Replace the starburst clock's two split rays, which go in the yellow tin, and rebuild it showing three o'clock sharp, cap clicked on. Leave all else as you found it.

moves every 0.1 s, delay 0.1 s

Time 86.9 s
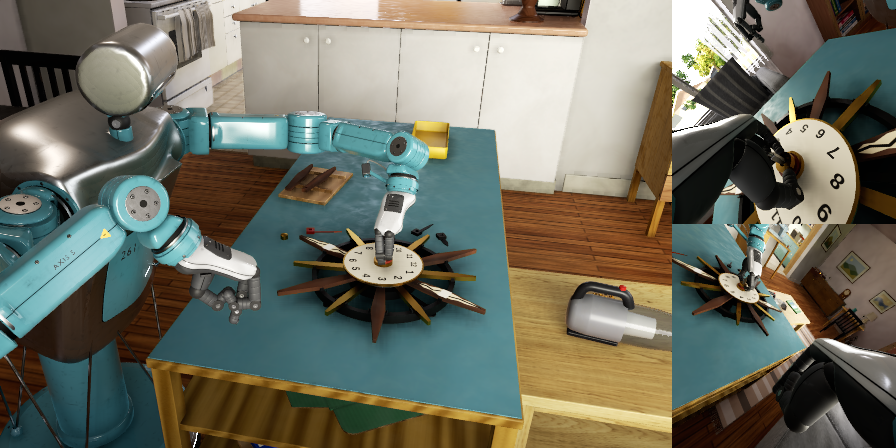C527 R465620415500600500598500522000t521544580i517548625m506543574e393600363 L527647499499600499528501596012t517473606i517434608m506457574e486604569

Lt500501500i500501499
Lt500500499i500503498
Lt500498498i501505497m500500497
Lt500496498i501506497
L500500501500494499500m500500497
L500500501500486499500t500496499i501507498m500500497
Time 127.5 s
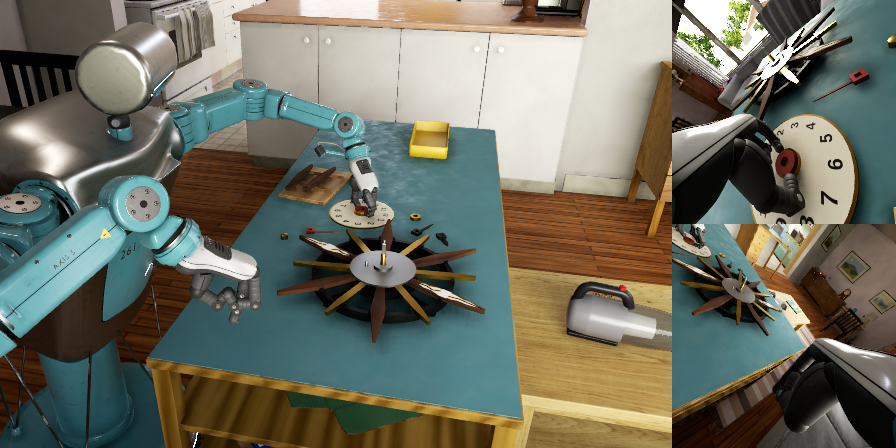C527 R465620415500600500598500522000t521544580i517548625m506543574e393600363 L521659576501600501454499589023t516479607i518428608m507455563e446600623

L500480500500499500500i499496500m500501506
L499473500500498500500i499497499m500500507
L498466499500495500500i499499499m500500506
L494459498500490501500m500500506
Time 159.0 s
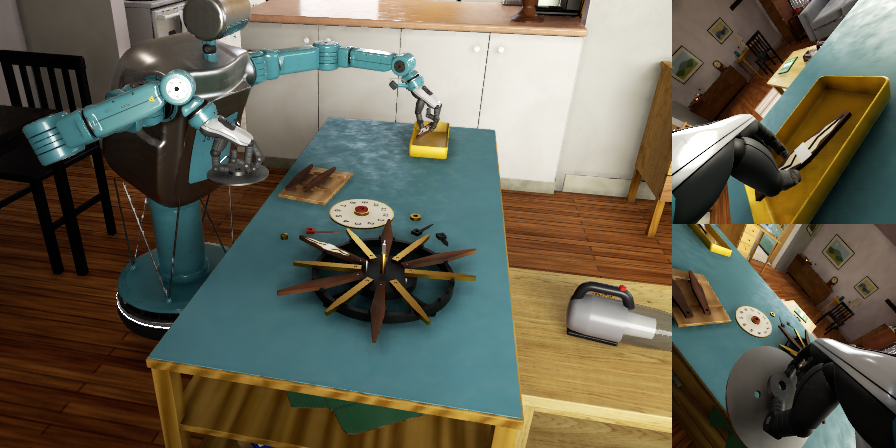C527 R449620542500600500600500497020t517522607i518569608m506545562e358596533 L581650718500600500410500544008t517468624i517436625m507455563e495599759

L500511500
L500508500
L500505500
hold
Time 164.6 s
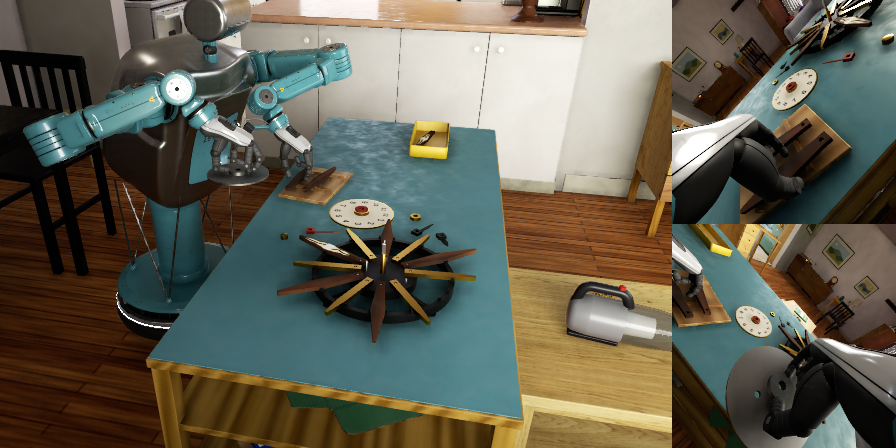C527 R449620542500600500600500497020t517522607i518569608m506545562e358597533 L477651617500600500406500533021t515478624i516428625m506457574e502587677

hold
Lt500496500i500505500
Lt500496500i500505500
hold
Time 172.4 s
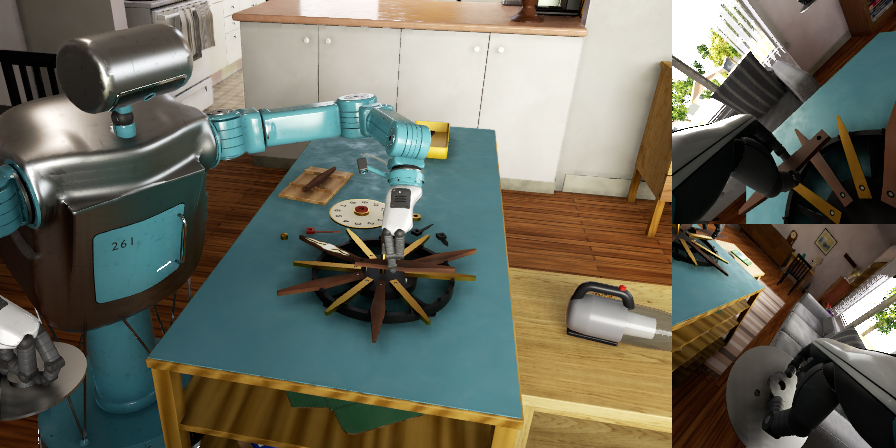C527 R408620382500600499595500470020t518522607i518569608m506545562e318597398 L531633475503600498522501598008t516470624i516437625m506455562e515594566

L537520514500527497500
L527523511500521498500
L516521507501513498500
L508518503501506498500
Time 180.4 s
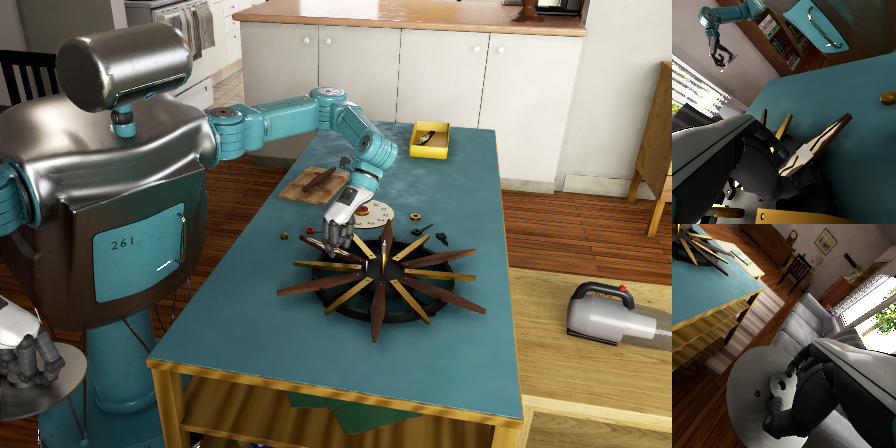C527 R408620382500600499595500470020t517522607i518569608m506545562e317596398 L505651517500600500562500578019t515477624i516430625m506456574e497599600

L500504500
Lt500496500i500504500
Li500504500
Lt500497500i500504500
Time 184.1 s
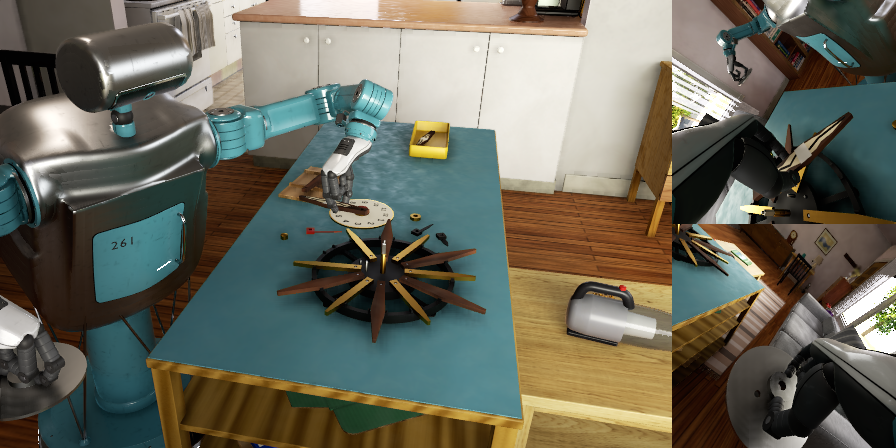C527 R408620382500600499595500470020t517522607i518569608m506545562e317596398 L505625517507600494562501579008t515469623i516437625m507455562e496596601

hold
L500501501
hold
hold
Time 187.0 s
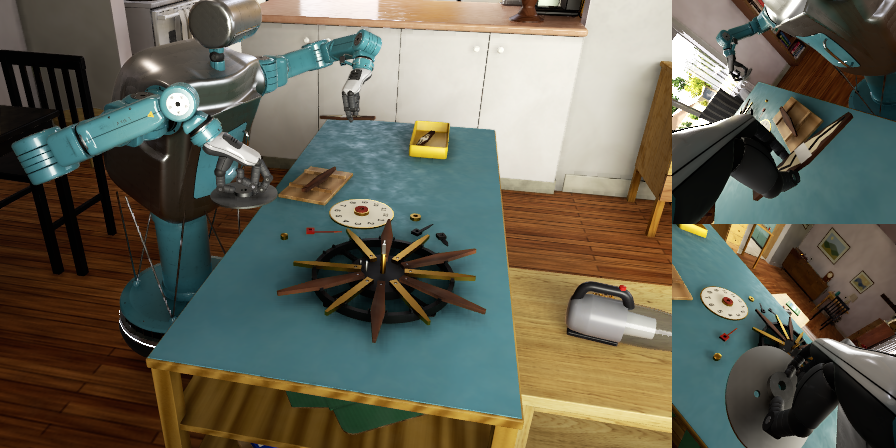C527 R456620518500600499600500495020t517522607i518569608m506545562e365596510 L516625673508600495540501592008t515469623i516437625m507455562e487596752

B488521507
L500499499 B492514505
B496507503
hold
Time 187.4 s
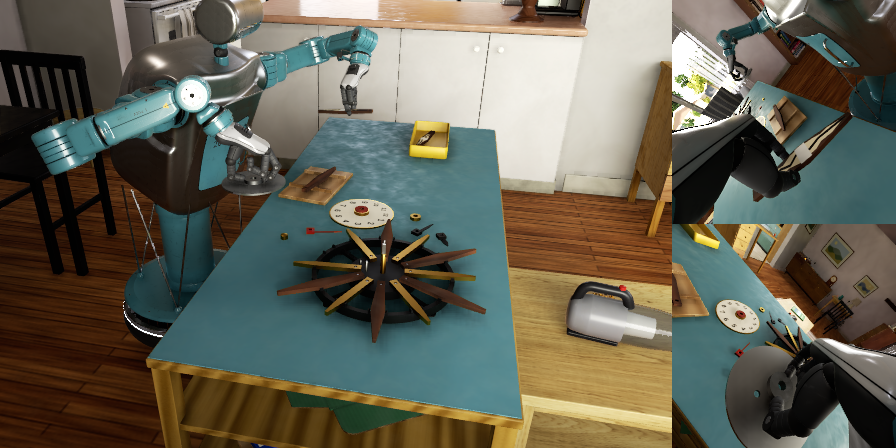C527 R459619531500600499600500497020t517522607i518569608m506545562e368596521 L515625687508600496538501593008t515469624i515437625m507455562e485596765

hold
hold
hold
hold
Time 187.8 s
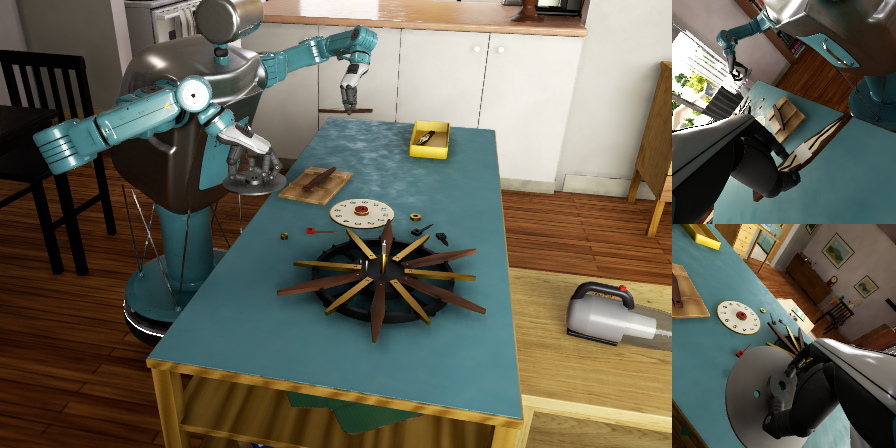C527 R459620531500600500600500497020t517522607i518569608m506545562e368596522 L515625687508600496538501593008t515469624i515437625m507455562e484596766

L506501502
L514502504500498500500
L524504506500495501500
L533504508500491501500
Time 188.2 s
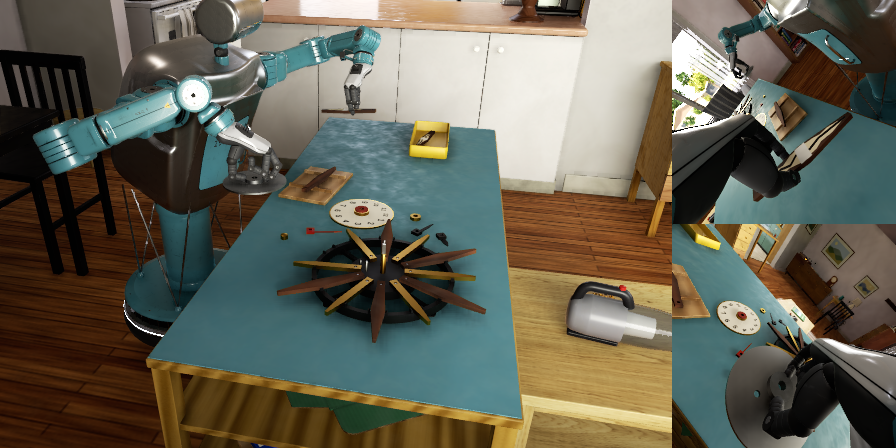C527 R459620531500600500600500497020t517522607i518569608m506545562e368596522 L519625689508600496536501593008t515469624i515437625m507455562e485597766

L542504511499485501500
L548503513499479501500
L551502513499474502500
L552502513499469502500
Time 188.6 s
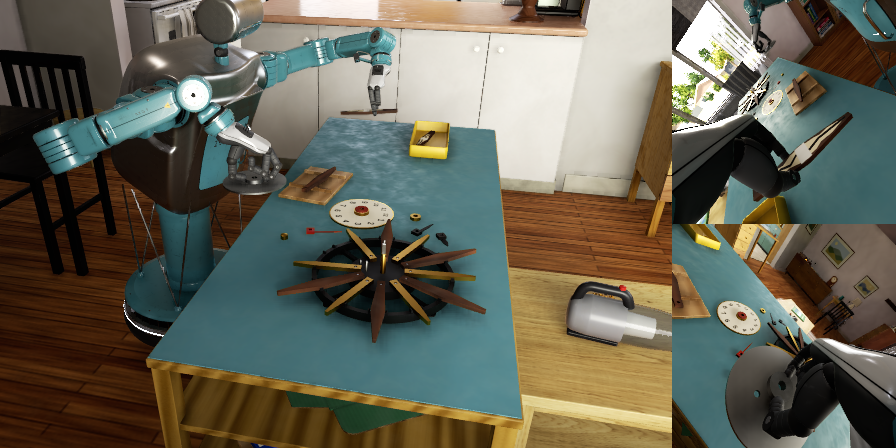C527 R459620531500600500600500497020t517522607i518569608m506545562e368596522 L538627693506600496512503599008t515469624i515437625m507455562e489597763

L552502513499466502500
L552502514500464502500
L553504513500461502500
L552506513500459501500
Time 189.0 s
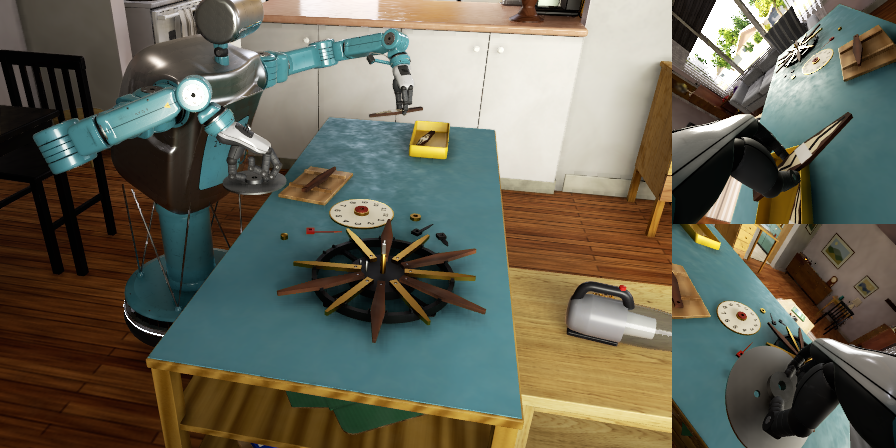C527 R459620531500600500600500497020t517522607i518569608m506545562e368596522 L560628699503600498463503593008t515469624i515437625m507455562e493598760

L549508513500460501500
L545511512501463501500e514498487
L536516509501469501500
L526518506501477500500
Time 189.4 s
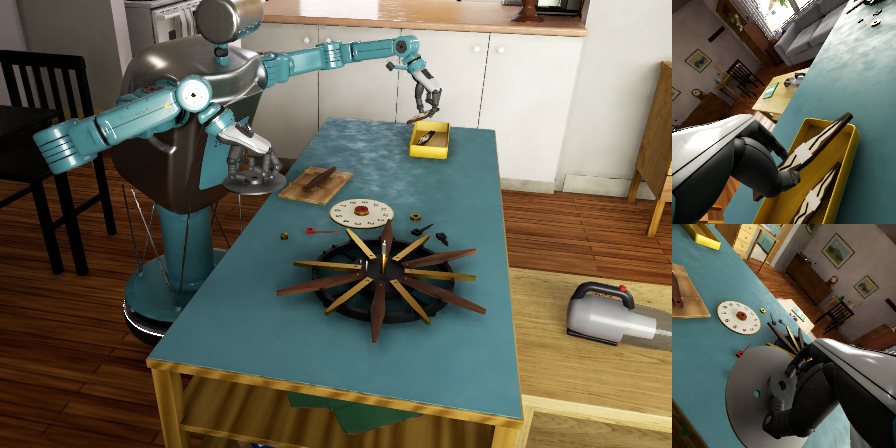C527 R459620531500600500600500497020t517522607i518569608m506545562e368596522 L579633704500600500420500560008t515469624i515437625m507455562e499598755

L515517503500486499500
L507514501500494499500
L501508500
L500503500
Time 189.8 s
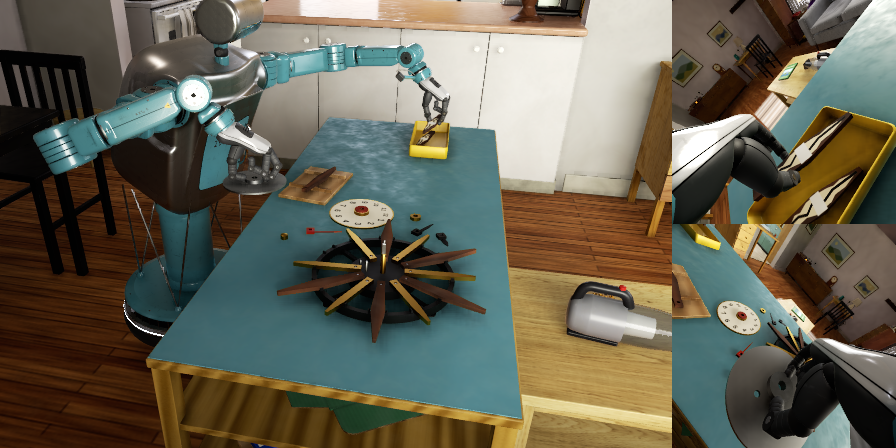C527 R459620531500600500600500497020t517522607i518569608m506545562e368596522 L585639705500600500411500545008t515469624i515437625m507455562e502599752

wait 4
L500499499
hold
hold
hold
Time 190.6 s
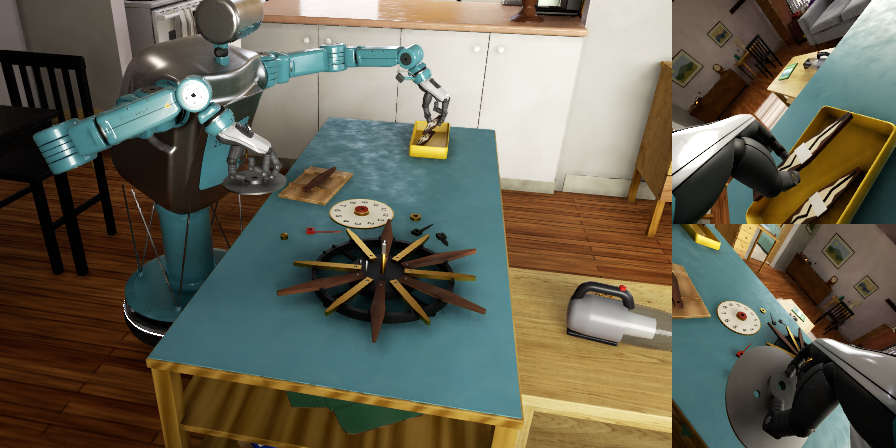C527 R459620531500600500600500497020t517522607i518569608m506545562e368596522 L585639705500600500411500545008t515469624i515437625m507455562e502599752

L500502500
L501505499
L501509499
L501513499
L501517499
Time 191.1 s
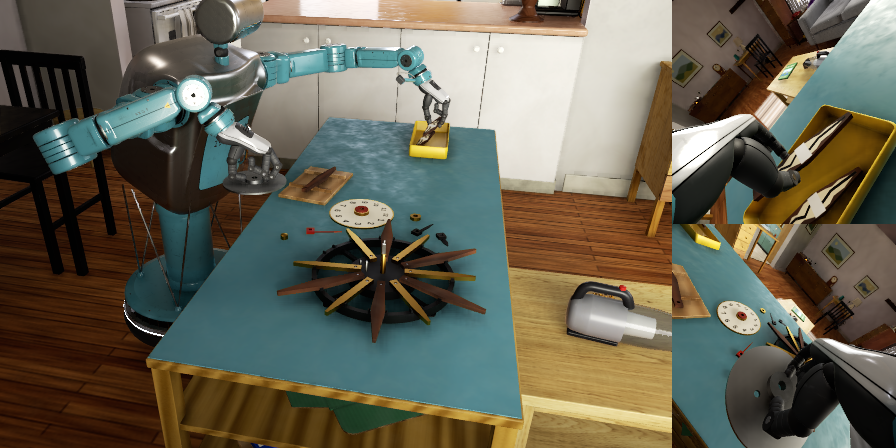C527 R459620531500600500600500497020t517522607i518569608m506545562e368596522 L585641704500600500411500545008t515469624i515437625m507455562e502600752

L500521499
L500522500
L500520501
L500516500
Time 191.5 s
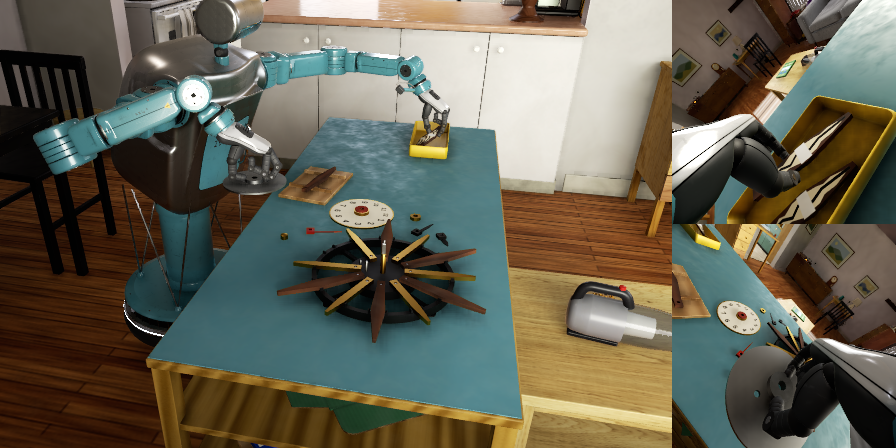C527 R459620531500600500600500497020t517522607i518569608m506545562e368596522 L585650704500600500411500545008t515469624i515437625m507455562e502602752

L500512500
L500507500
L500505500
hold
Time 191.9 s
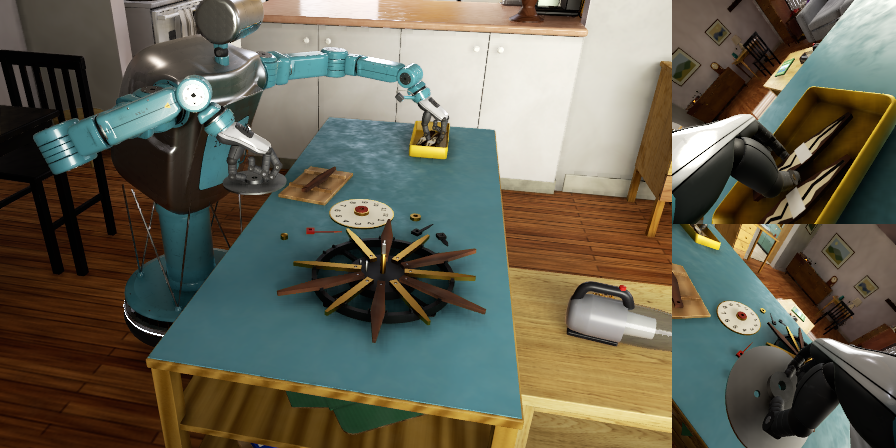C527 R459620531500600500600500497020t517522607i518569608m506545562e368596522 L585655704500600500411500545008t515469624i515437625m507455562e502603752

hold
Lt502482494i503518494
L500500500t501494498i501506498
L500499500t500501500i500499500
L500498500
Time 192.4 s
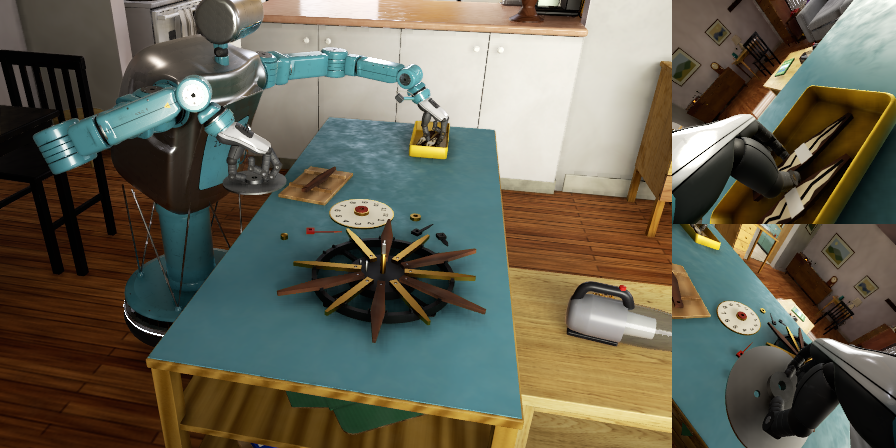C527 R459620531500600500600500497020t517522607i518569608m506545562e368596522 L585655704500600500411500545009t515470624i516437625m507455562e502603752

L500492501i500499500
L500485501t500501500i500499500
L500478500t500505500i500496500m500500501
L499474498t500508500i500492500m500501505
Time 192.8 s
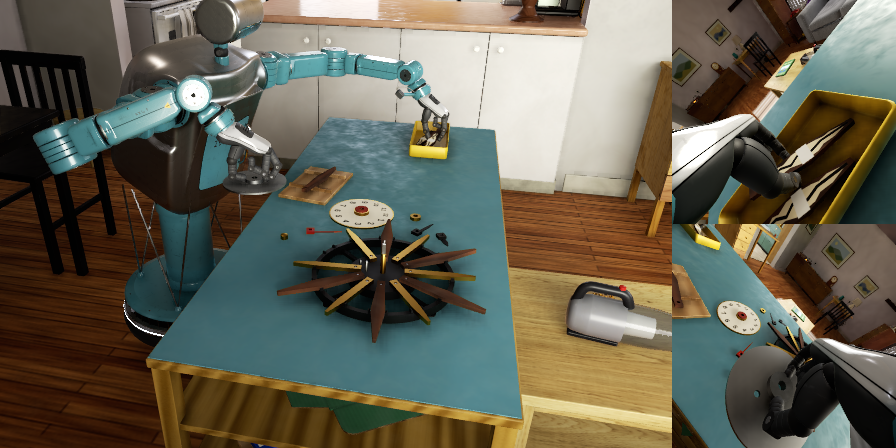C527 R459620531500600500600500497020t517522607i518569608m506545562e368596522 L585651704500600500411500545012t515472624i515434625m507455562e502603752

L492475492i500494500m500502507
L483479484t500503500m500502508
L473484474m500500506
L465489467m500499505e494494506
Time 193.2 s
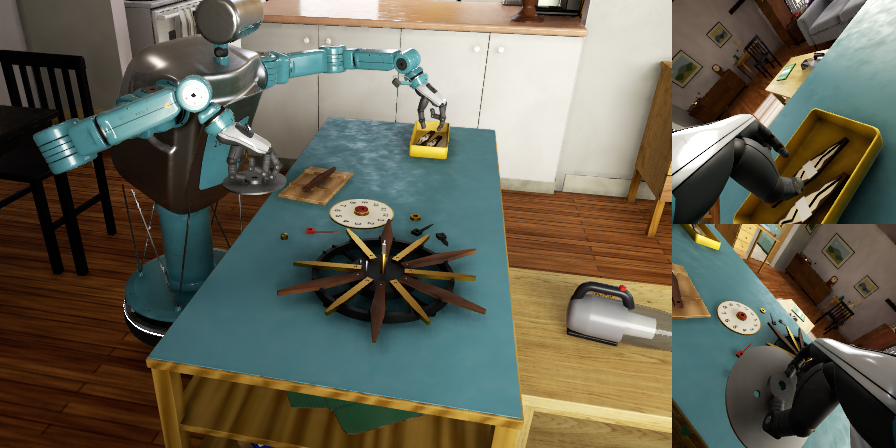C527 R459620531500600500600500497020t517522607i518569608m506545562e368596522 L581641700500600500411500545021t515479624i515428625m507457570e501600753

L461493463e497494503
L460494462
L461496461
L461497461
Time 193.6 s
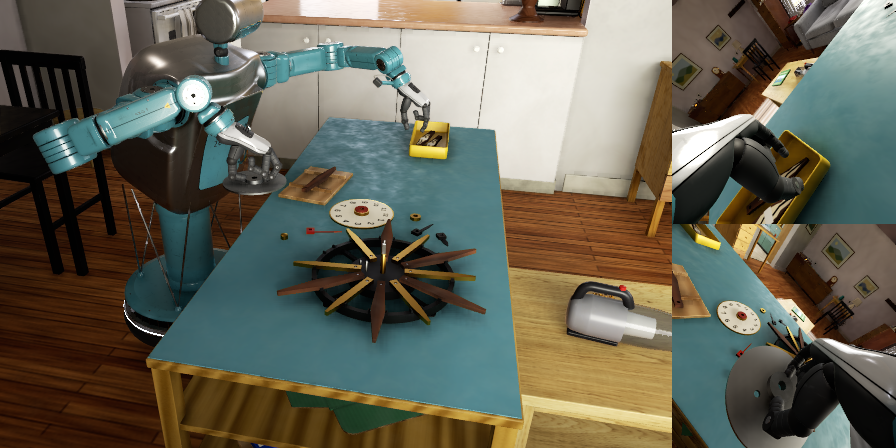C527 R459620531500600500600500497020t517522607i518569608m506545562e368596522 L564638684501600500411500545021t515478624i515428625m507456574e499598754

Rt500511496 L460498461
L460499461
L460499462e515498483
L460499462e518496477
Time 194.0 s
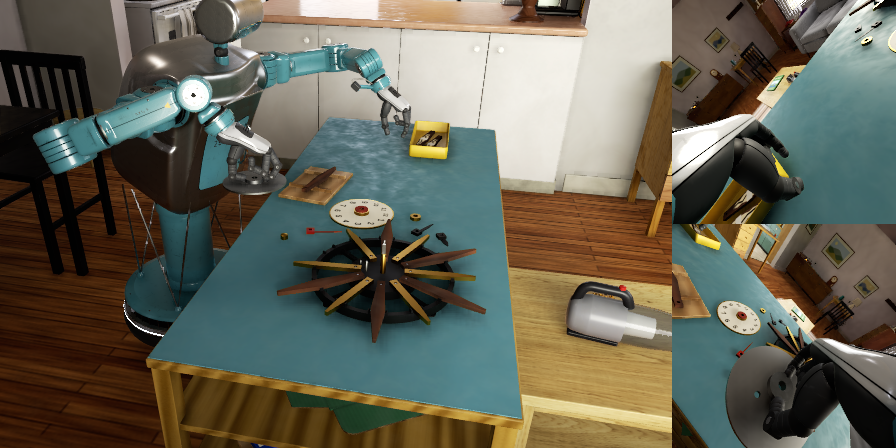C527 R459620531500600500600500497020t516522607i518569608m506545562e368596522 L547638668500600500411500545021t515478624i515428625m507456574e503599750

L461500461e520496473
L460501461
L460501462
L461501462499501501500
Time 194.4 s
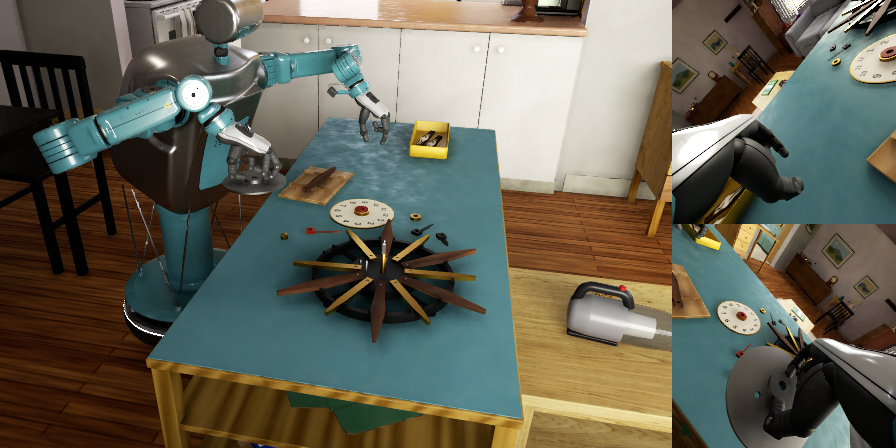C527 R459619531500600499600500497020t516522607i518569608m506545562e368596522 L530638652500600500411500545021t515478624i515428625m507456574e512597738

L461502461
L460502461e516496444
L460503461e513495441
L461503462e508496440
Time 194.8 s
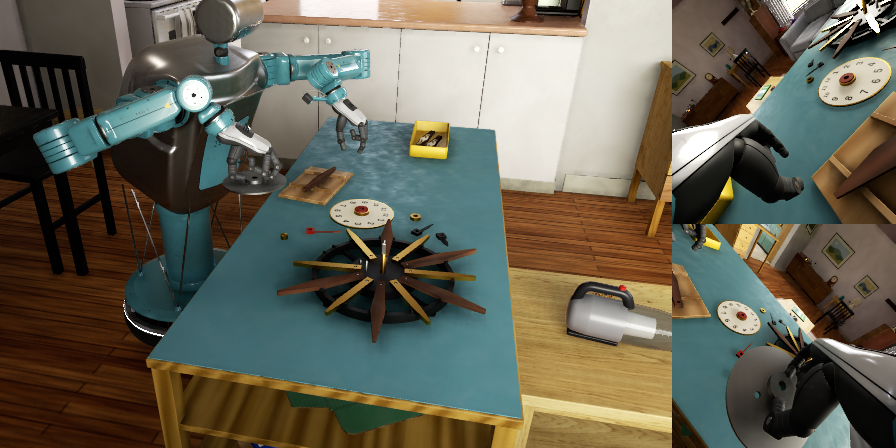C527 R459620531500600499600500497020t516522607i518569608m506545562e368596522 L513638635500600500411500546021t515478624i515428625m507456574e519597717

L462504464e502497440
L464504465e497488444
L469505470e494483453
L475506476e492482462
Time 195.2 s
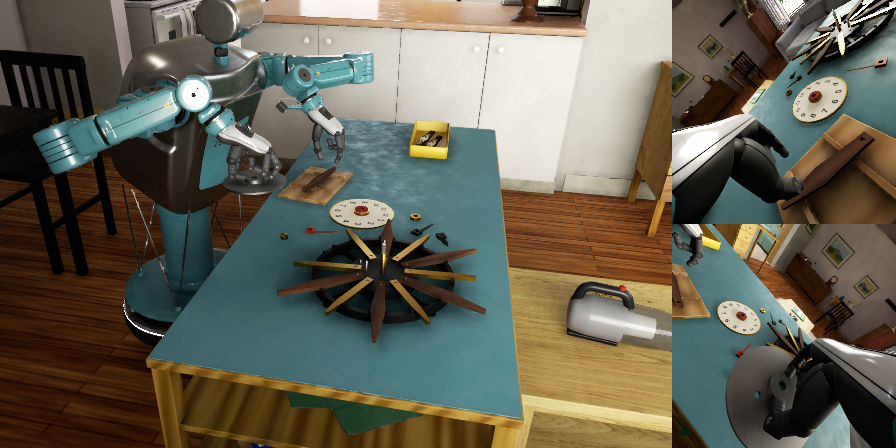C527 R459620531500600499600500497020t516522607i518569608m506545562e368596522 L497640620500600500411500546021t515478624i515428625m507456574e520594692

L483507483e493490474
L489506489500501500500
L494503495
hold
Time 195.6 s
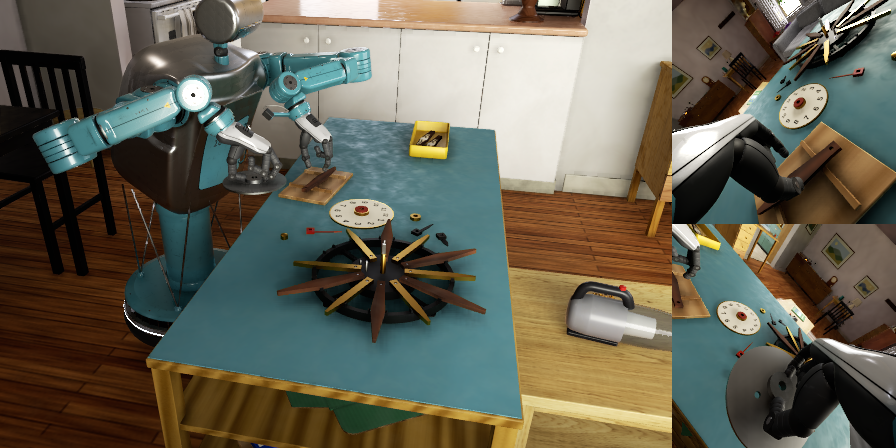C527 R459619531500600499600500497020t516522607i518569608m506545562e368596522 L490643614500600500411500546021t515478624i515428625m507456574e517589680

hold
hold
L501503501
L501506501
L501509501
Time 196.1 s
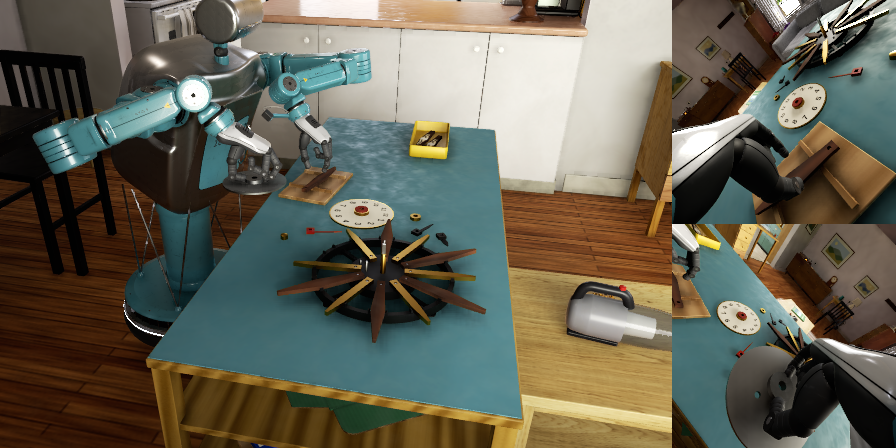C527 R459620531500600500600500497020t516522607i518569608m506545562e368596522 L490644614500600500411500547021t515478624i515428625m507456574e517590679

L501512500
L500514500
L500515500
L500512500
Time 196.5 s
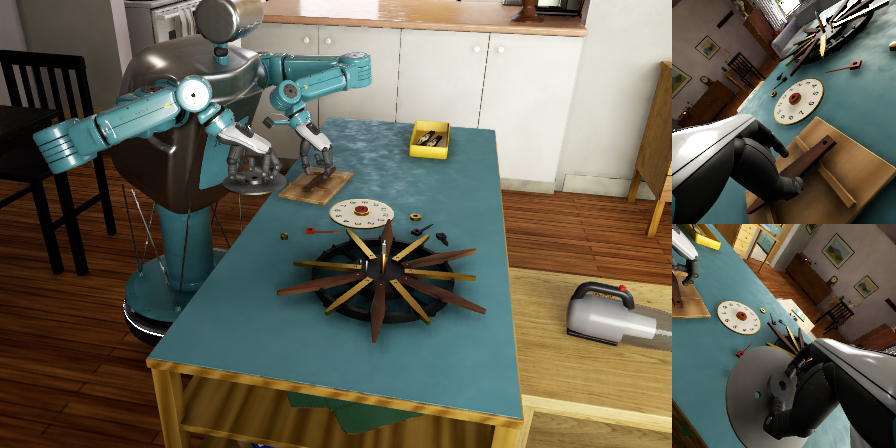C527 R459620531500600500600500497020t516522607i518569608m506545562e368596522 L490649614500600500411500546021t515478624i515428625m507456574e518593679

L500508500t500498500i500502500
L500505500t500496500i500505500
L500504500
Lt500497500i500505500
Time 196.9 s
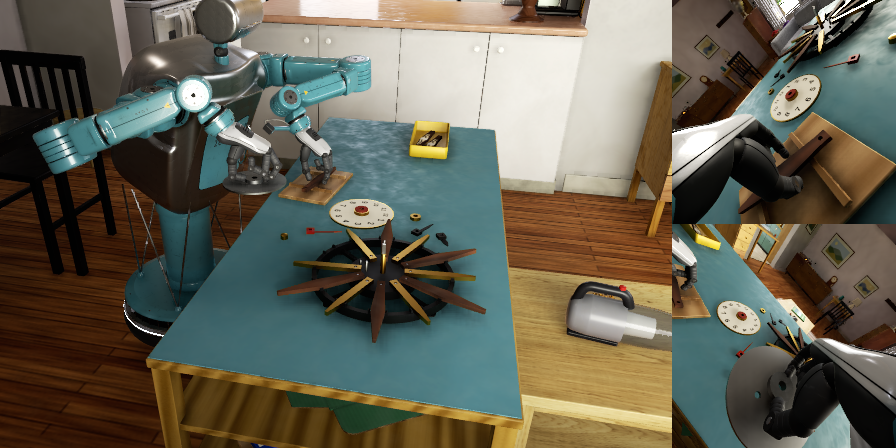C527 R459620531500600500600500497020t516522607i518569608m506545562e368596522 L490652614500600500411500547017t515476624i515431625m507456574e518596679

Lt500497500i500505500
Lt500497500i500505500
Lt500497500i500505500
Lt500497500i500505500
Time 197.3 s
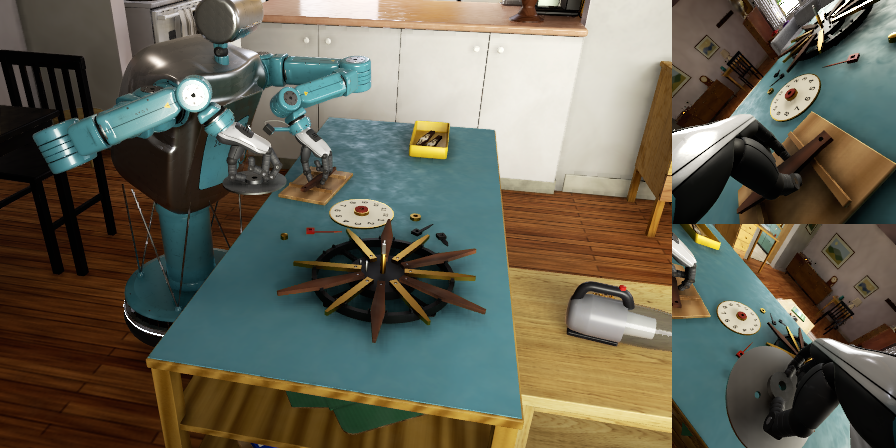C527 R459620531500600500600500497020t516522607i518569608m506545562e368596522 L490653614500600500411500547012t515473624i515436626m507456574e518596679

Lt500498500i500504499
Lt500492498i501509497m500500498
L500497501t501486496i502514495m500500497
L500491501t501484495
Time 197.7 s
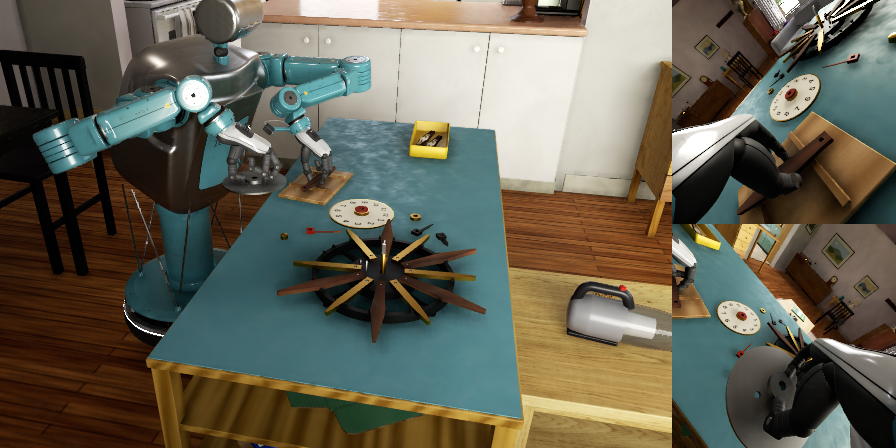C527 R459620531500600500600500497020t516522607i518569608m506545562e368596522 L490652614500600500411500547010t515473624i515439625m507456573e518596679

L500485500t501484495i502515495m500500497
L500480500t501484496m500500497e499485500
L500473500m500500497
L500464500m500500497e497476502
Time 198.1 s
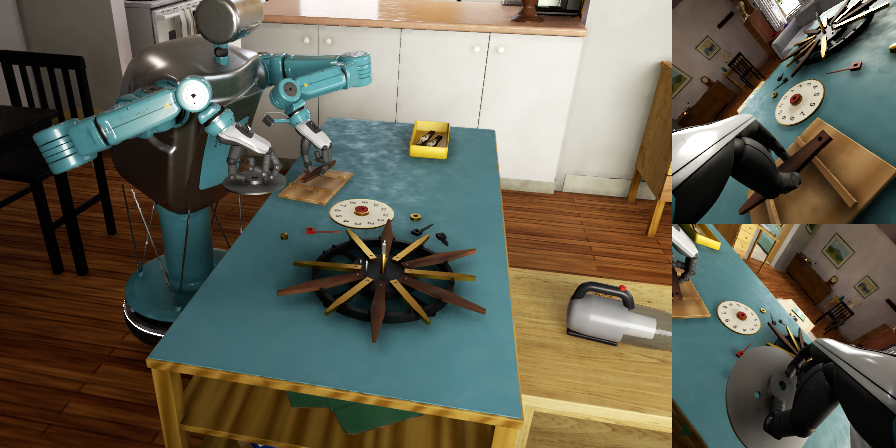C527 R459620531500600500600500497020t516522607i518569608m506545562e368596522 L490645614500600500411500547009t515471624i515439625m507456569e518592679

L500461500e494465504
L500463500m500500497e494465506
L500469500e494475504
L500478500m500500497
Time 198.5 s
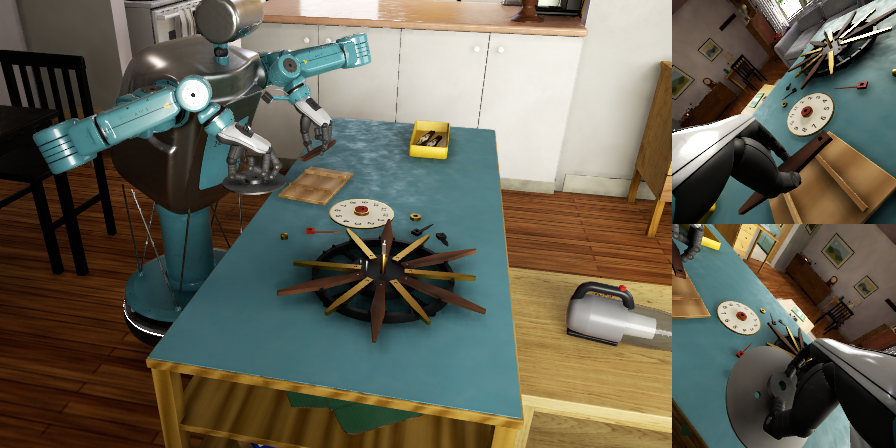C527 R459620531500600500600500497020t516522607i518569608m506545562e368596522 L490630614500600500411500547009t515471624i515439625m507456566e516580681

L500486500
hold
Lm500499498
hold
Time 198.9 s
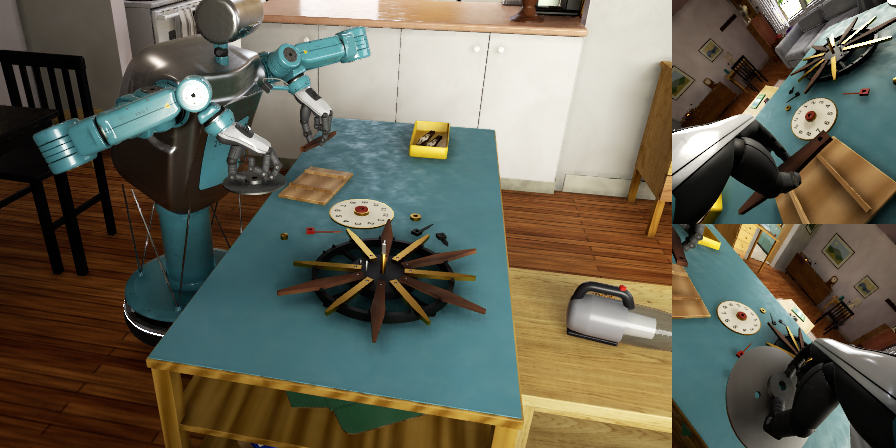C527 R459620531500600500600500497020t516522607i518569608m506545562e368596522 L490625614500600500411500547009t515471624i515439625m507455563e515576682

Rt502511496
L500500500 B500499500
B501496501
B502490502
B503483504
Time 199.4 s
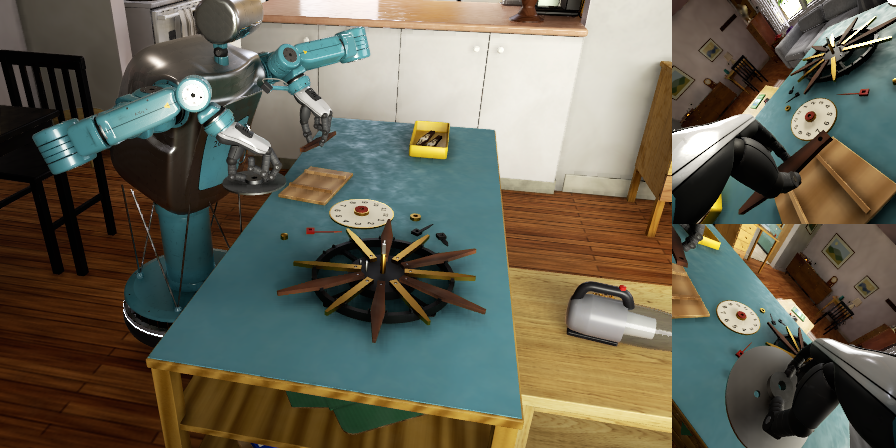C527 R459619530500600499600500497020t517522607i518569608m506545562e368596521 L490625613500600500411500546009t515471624i515439625m507455562e515576682

B505477505
B506470507
B507464509
B508458510
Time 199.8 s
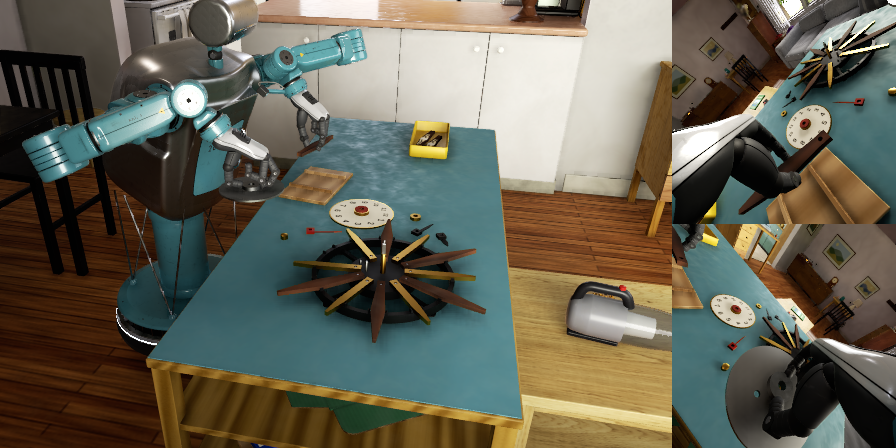C527 R459620521500600499600500499020t517522607i518569608m506545562e368596511 L488625604499600500411500545009t515471624i515439625m507455562e512576674

B510453511
B511448512
B512444513
B512440514
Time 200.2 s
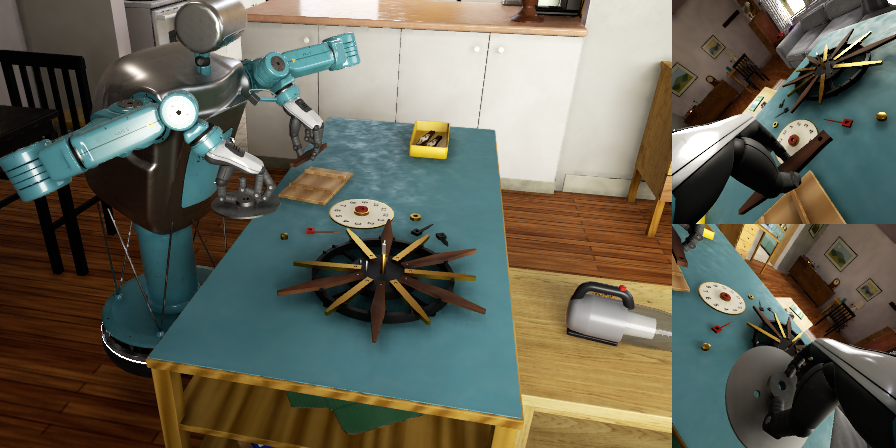C527 R458620502500600499600500503020t517522607i518569608m506545562e368596490 L484625586499600500409500542009t515471624i515439625m507455562e506576658

B513437514
B513435515
B514433516
B514432516
